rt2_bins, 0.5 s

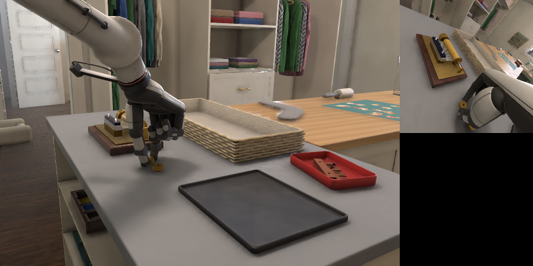R 573 -167 21, 0 0 -100, 99 -15 0, 7, tips 21 45 176, 23 85 177, 9 61 102, -14 57 91, -30 55 82. Camera -135 -503 287, 92 28 -26, 29 -96 2

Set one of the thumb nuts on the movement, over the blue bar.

0 130 131 147 128 128 135 255 128 129 127 128 128 128 128 129 123 127 129 123 128 130 124
